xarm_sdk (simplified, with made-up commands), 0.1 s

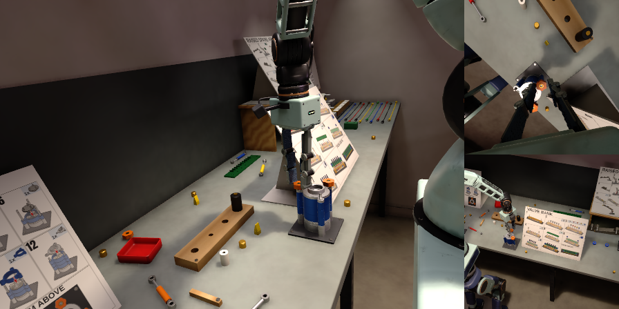R 330 -231 128, -1 0 -100, 89 -45 -1, 33. Base. Camera 112 389 411, 50 -80 -31, -86 -49 -12
arm.set_servo_cartesian([329.7, -231.0, 127.7, -179.5, 0.0, 63.3])
arm.set_gripper_position(201)
base.move(0.0, 0.0, 0.0)

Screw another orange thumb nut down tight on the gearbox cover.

arm.set_servo_cartesian([329.8, -230.3, 127.6, -179.4, -0.2, 85.5])
base.move(-0.2, 0.0, 0.0)
